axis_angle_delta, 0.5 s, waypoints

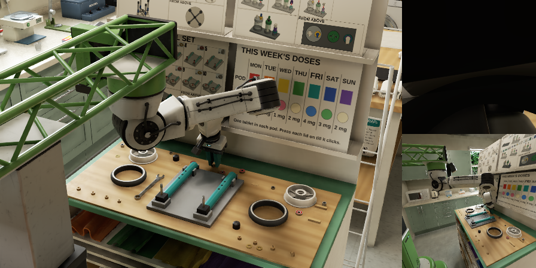R 851 20 42, 28 0 -96, 0 -100 0, 16. Base. Camera -693 -661 1059, 80 38 -47, 43 -90 1

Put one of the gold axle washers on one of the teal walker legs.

position: -18.2 3.6 6.3; rotation: 0.01 0.00 -1.00 12.8; gripper: 0.0
base: 0.0 0.0 0.0
